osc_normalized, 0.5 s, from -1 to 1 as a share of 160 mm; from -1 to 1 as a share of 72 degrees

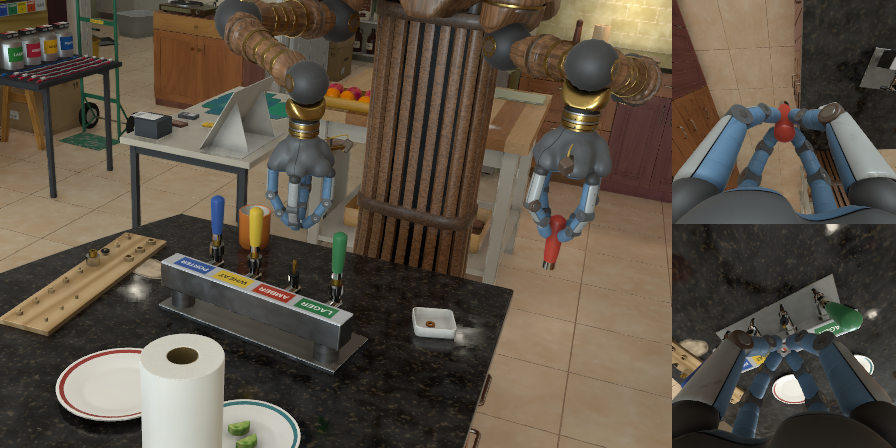R 797 29 249, -1 -1 -100, 97 26 -1, 14, tips 0 -17 178, 17 0 178, 0 17 178, -17 0 178. L 796 528 360, 0 0 -100, 74 -67 0, 23, tips 0 22 178, 21 1 179, 0 -20 178, -21 0 179. Base. Camera 2074 653 860, -85 -36 -40, -42 90 8

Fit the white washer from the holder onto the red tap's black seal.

[0.005, 0.011, -0.287, -0.001, -0.001, 0.018, 1.00, 0.000, 0.000, 0.000, 0.000, 0.000, 0.000, 0.000, 0.000, 0.000, 0.000, 0.000, 0.000, 0.000, -0.003, 0.001, 0.000, 0.000, 0.000, 0.93, 0.000, 0.000, 0.000, 0.000, 0.000, 0.000, 0.000, 0.000, 0.000, 0.000, 0.000, 0.000, 0.000, 0.000, 0.000]
